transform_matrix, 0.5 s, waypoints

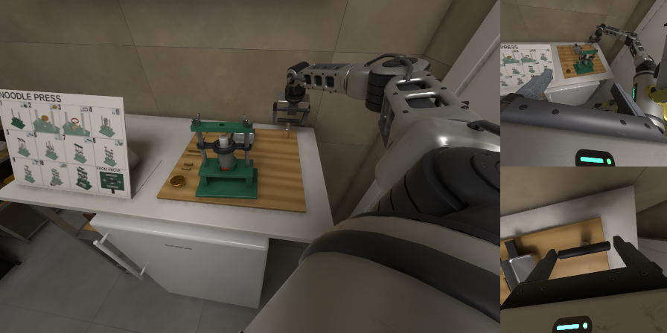R 501 -627 93, 23 -25 -94, -75 -66 -1, 105. L 357 215 558, 25 -83 -49, -96 -29 0, 110. Base. Head -42 43. Camera 102 -55 466, 54 -49 -68, -67 -74 0
right matrix: 0.622 -0.748 0.233 0.501 -0.704 -0.664 -0.251 -0.627 0.342 -0.008 -0.940 0.093; gripper: 0.105
left matrix: 0.147 -0.956 0.255 0.357 -0.472 -0.294 -0.831 0.215 0.869 0.002 -0.494 0.558; gripper: 0.110
base: 0.000 0.000 0.000
head: -0.732 0.750

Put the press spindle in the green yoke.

right matrix: 0.622 -0.748 0.233 0.501 -0.705 -0.664 -0.251 -0.627 0.342 -0.008 -0.940 0.116; gripper: 0.079
